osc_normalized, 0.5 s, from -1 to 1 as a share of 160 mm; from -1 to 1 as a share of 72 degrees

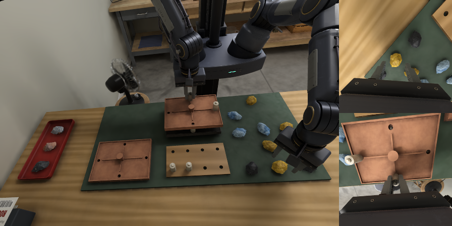R 364 -163 102, 0 0 -100, 0 -100 0, 18. L 652 113 65, 0 0 -100, -80 -60 0, 55. Base. Camera 875 -195 615, -64 -8 -77, 0 99 -11

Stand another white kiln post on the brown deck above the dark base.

[0.000, 0.000, -0.003, 0.000, 0.000, 0.000, 0.39, 0.000, 0.000, 0.000, 0.000, 0.000, 0.000, 0.01, 0.000, 0.000, 0.000]
